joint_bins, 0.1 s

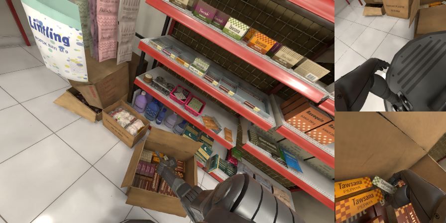R joints 18 16 8 49 -39 -51 122, 285 -544 142, 1 -17 -99, -18 -97 16, 23, tips 15 30 123, 24 68 125, 7 69 124, -10 41 58, -21 41 52. L joints -26 14 -14 121 10 -47 2, 170 131 304, -35 -13 -93, -91 28 31, 96, tips 15 12 123, 21 -106 124, 4 -106 125, -13 -107 122, -28 -104 102. Torso joints 27. Base. Head -48 29. Camera 286 -69 1050, 30 -65 -69, -66 -67 34

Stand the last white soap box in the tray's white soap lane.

122 129 128 139 133 123 124 23 128 128 128 128 128 128 128 128 128 128 128 128 128 128 128 128 128 128 128 128 128 128 255 128 128 128 128 128 128 128 128 128 128 128 128 128 128 128 128 128 128 128 128 128
